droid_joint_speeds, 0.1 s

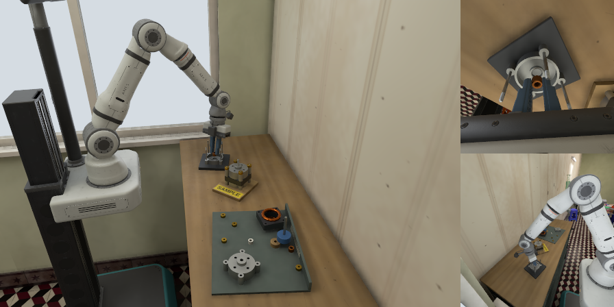R joints -13 27 115 -8 48 154, 491 73 60, -15 -14 -98, 70 -72 -1, 15. Torso joints 538. Camera 237 -1171 735, 22 85 -48, 97 -25 -1

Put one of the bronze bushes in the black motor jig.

[0.00, 0.00, 0.00, 0.00, 0.00, 0.00, 1.00, 0.000]
